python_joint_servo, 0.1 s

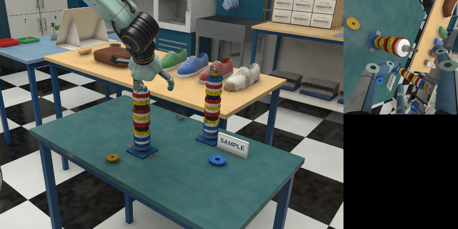R joints 44 25 104 60 57 -85, 469 -235 265, 53 41 -75, 84 -10 54, 94, tips 0 -15 147, 71 41 147, -59 33 146. Torso joints 279. Base. Camera -248 -930 612, 70 58 -41, 65 -76 2
arm.servo_j([0.771, 0.434, 1.818, 1.048, 0.990, -1.484])
arm.gripper.move(0.094)
arm.move_thumb(0.000, -0.015, 0.147)
arm.move_index(0.071, 0.041, 0.147)
arm.move_middle(-0.059, 0.033, 0.146)
torso.move(0.279)
base.move(0.000, 0.000, 0.000)

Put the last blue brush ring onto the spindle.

arm.servo_j([0.793, 0.563, 1.694, 1.056, 0.993, -1.473])
arm.move_index(0.071, 0.040, 0.146)
